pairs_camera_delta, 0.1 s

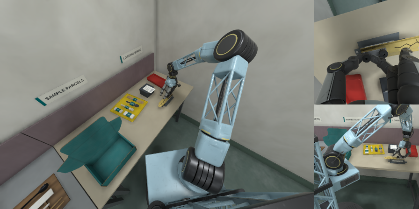R 134 -130 1059, 0 63 77, -79 47 -39, 19, tips 0 -23 176, 30 103 173, 0 19 178, -30 98 176. Camera 818, 0 -64 -77

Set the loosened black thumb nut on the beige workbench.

position x=+0 y=+1 z=+0 rotation rx=+0.0 ry=-15.6 rz=-18.9 grip=-15 thumb thumb_x=+0 thumb_y=+9 thumb_z=-3 index index_x=+0 index_y=+6 index_z=-4 middle middle_x=+0 middle_y=-14 middle_z=-6 ring ring_x=+0 ring_y=+0 ring_z=+0
